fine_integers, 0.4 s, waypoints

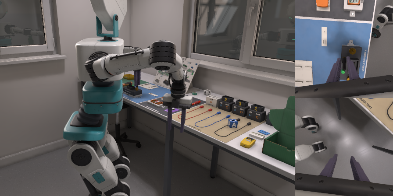R 395 -180 96, 0 0 -100, 91 -41 0, 48. L 235 638 90, 0 0 -100, -67 -74 0, 21. Base. Camera 175 -1227 614, 7 94 -32, 100 -7 2
39457,-18014,9599,26400,17015,52,4834,23462,63795,8952,-29303,11276,-58,2135,0,0,0

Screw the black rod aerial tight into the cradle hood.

39458,-18025,9603,26392,17004,-64,4833,23462,63826,9000,-31379,-2239,-8,2135,17,-14,0
